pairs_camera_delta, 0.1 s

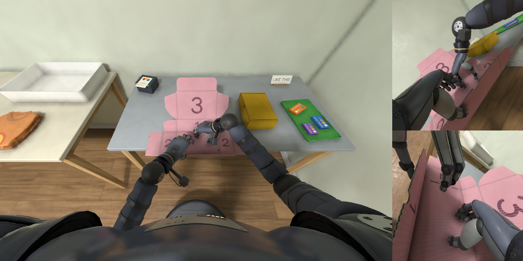R 37 45 721, 0 57 82, -87 -40 28, 51, tips 15 14 124, 21 79 126, 4 82 125, -13 81 122, -28 83 109. L -38 88 620, 23 18 96, -43 90 -7, 56, tips 15 -9 124, 21 -80 125, 4 -80 125, -13 -81 121, -27 -83 109. Base. Head 0 55. Camera 1392, 0 -58 -82

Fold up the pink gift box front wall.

R: position x=+2 y=+10 z=+11 rotation rx=-0.7 ry=+0.3 rz=-0.4 grip=+5 thumb thumb_x=-1 thumb_y=-2 thumb_z=+1 index index_x=+1 index_y=+5 index_z=+1 middle middle_x=+0 middle_y=+1 middle_z=+0 ring ring_x=+0 ring_y=+0 ring_z=+0 little little_x=+0 little_y=+1 little_z=+0 | L: position x=-5 y=-28 z=+22 rotation rx=-3.3 ry=-6.2 rz=-5.3 grip=-18 thumb thumb_x=-3 thumb_y=-12 thumb_z=+0 index index_x=+0 index_y=+0 index_z=+0 middle middle_x=+0 middle_y=+1 middle_z=+0 ring ring_x=+0 ring_y=+0 ring_z=+0 little little_x=+0 little_y=-1 little_z=+0 | base forward=+0 left=+0 turn_left=+0.0
